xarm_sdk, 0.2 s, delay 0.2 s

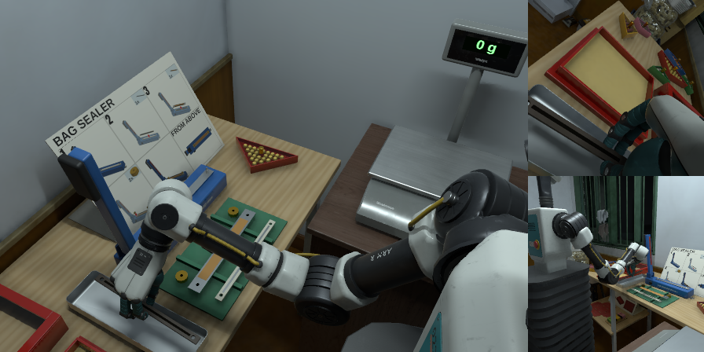R 516 -168 935, 11 3 -99, 25 97 6, 11, tips 15 33 124, 23 59 125, 6 59 125, -10 43 56, -22 41 51. Base. Camera 182 221 1722, 18 -70 -69, -97 -25 0
arm.set_servo_cartesian([515.8, -167.6, 934.6, 176.7, 5.9, 164.9])
arm.set_gripper_position(96)
arm.move_thumb(15.1, 33.2, 124.3)
arm.move_index(23.4, 59.0, 125.4)
arm.move_middle(5.9, 59.2, 125.4)
arm.move_ring(-10.1, 43.3, 55.7)
arm.move_little(-21.8, 41.4, 51.3)
base.move(0.0, 0.0, 0.0)

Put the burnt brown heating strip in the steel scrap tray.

arm.set_servo_cartesian([545.3, -175.1, 913.3, 176.8, 6.0, 165.7])
arm.set_gripper_position(0)
arm.move_thumb(17.3, 51.0, 118.1)
arm.move_index(22.3, 49.4, 121.7)
arm.move_middle(5.3, 50.3, 121.4)
arm.move_ring(-10.4, 42.8, 55.8)
arm.move_little(-21.0, 40.5, 52.1)
base.move(-0.1, 0.2, 0.0)
